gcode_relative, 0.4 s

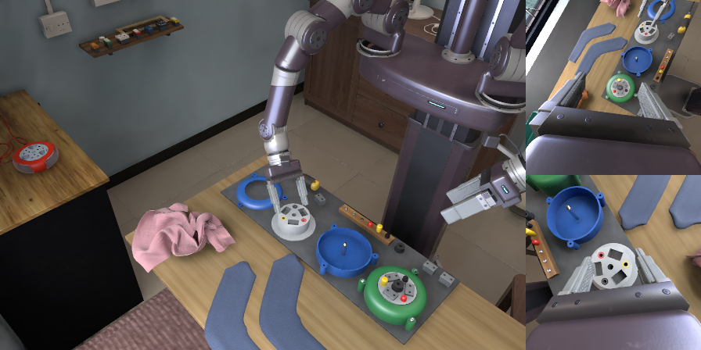R 493 -106 97, 21 58 -78, 94 -35 -1, 74. L 426 280 344, 43 -53 -73, -90 -31 -31, 94. Base. Camera 1125 474 976, -50 -55 -67, -74 67 0

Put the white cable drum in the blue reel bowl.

T1 G91 G1 X-0.1 Y0.0 Z-9.6 A0.2 B-0.1 C0.0 S74.0
